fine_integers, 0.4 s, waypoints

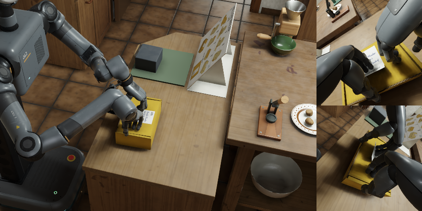R 559 -123 892, -4 -12 -99, 15 98 -13, 30, tips 17 24 124, 26 71 125, 6 70 125, -15 71 121. L 549 -16 894, -16 -12 -98, -98 -9 17, 56, tips 11 6 123, 25 -66 124, 6 -68 125, -14 -66 121. Base. Camera 861 -1195 2179, -12 69 -72, 98 21 4
55889,-12292,89208,-2323,-30974,1982,3026,1710,2372,12385,2572,7115,12497,560,6979,12457,-1469,7054,12115,54892,-1637,89444,21821,-19726,-575,5630,1126,570,12330,2528,-6639,12447,560,-6781,12475,-1428,-6609,12129,0,0,0

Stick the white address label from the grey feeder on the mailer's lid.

55853,-12473,88353,-2335,-30856,2178,3288,1720,2361,12388,2562,6804,12464,560,7744,12668,-1515,7069,12121,53134,-2487,88777,21810,-19695,-601,5940,1106,919,12163,2517,-6662,12451,560,-6615,12479,-1421,-6608,12132,1,0,-2
